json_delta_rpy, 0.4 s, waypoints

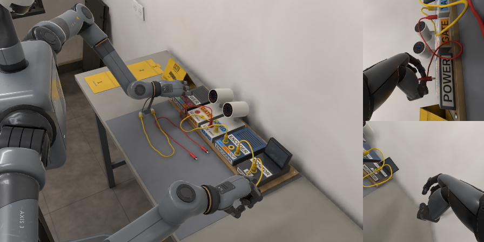R 560 -338 209, 57 -13 -81, 79 35 50, 13, tips 17 26 108, 26 66 109, 6 44 75, -13 40 67. L 589 337 80, 70 54 -47, -71 58 -39, 0, tips 16 -33 108, 25 -54 109, 6 -45 63, -14 -43 56. Base. Camera 251 -788 927, 21 73 -65, 97 -26 1

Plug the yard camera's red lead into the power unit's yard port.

{"right": {"position": {"x": -0.2, "y": -0.5, "z": 0.1}, "rotation": {"roll": -0.2, "pitch": -0.2, "yaw": 0.0}, "thumb": {"thumb_x": -0.1, "thumb_y": -0.1, "thumb_z": 0.0}, "index": {"index_x": 0.0, "index_y": 0.6, "index_z": 0.1}, "middle": {"middle_x": 0.0, "middle_y": -0.9, "middle_z": -0.5}, "ring": {"ring_x": 0.1, "ring_y": -0.2, "ring_z": 0.5}}, "left": {"position": {"x": 13.0, "y": -0.5, "z": -4.2}, "rotation": {"roll": 0.0, "pitch": -0.3, "yaw": 0.1}, "thumb": {"thumb_x": 2.1, "thumb_y": -7.2, "thumb_z": -3.2}, "index": {"index_x": -1.0, "index_y": 6.7, "index_z": -4.1}, "middle": {"middle_x": 0.0, "middle_y": 0.5, "middle_z": 0.2}, "ring": {"ring_x": 0.3, "ring_y": 1.1, "ring_z": 0.3}}, "base": {"forward": -0.1, "left": 0.0, "turn_left": 0.0}}
